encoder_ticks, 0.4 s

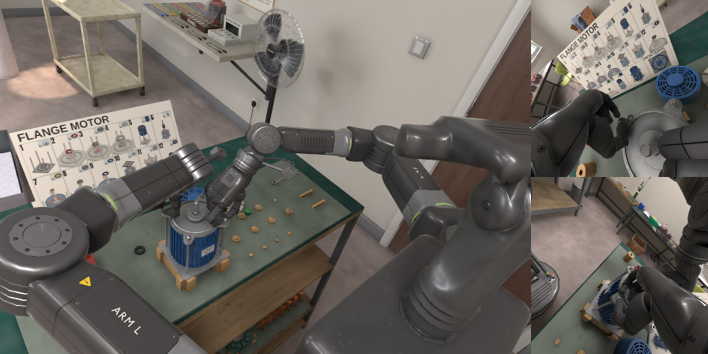R joints 90 37 -90 96 117 -60 -45, 436 -47 1042, 0 5 -100, -12 99 5, 6, tips 17 33 106, 18 63 108, 7 44 66, -10 41 59, -22 40 53. L joints 103 21 -104 94 67 -77 89, 533 54 1042, -7 -2 -100, -98 -21 7, 6, tips 17 -32 107, 18 -61 108, 7 -44 74, -10 -40 66, -21 -40 59. Torso joints 350. Base. Camera -4 337 1664, 52 -59 -62, -64 -75 17
3076,2470,1029,3135,3375,1364,1532,6,17,33,106,18,63,108,7,44,66,-10,41,59,-22,40,53,3218,2293,864,3117,2813,1172,3061,6,17,-32,107,18,-61,108,7,-44,74,-10,-40,66,-21,-40,59,350,0,0,2048

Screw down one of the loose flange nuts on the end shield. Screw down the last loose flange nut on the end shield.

3048,2340,1082,2953,3452,1080,1163,5,18,33,107,18,62,108,7,44,72,-11,41,63,-21,40,57,3201,2190,879,3007,2871,960,3369,5,17,-33,106,18,-61,108,7,-43,74,-10,-40,66,-21,-40,59,351,0,0,2048
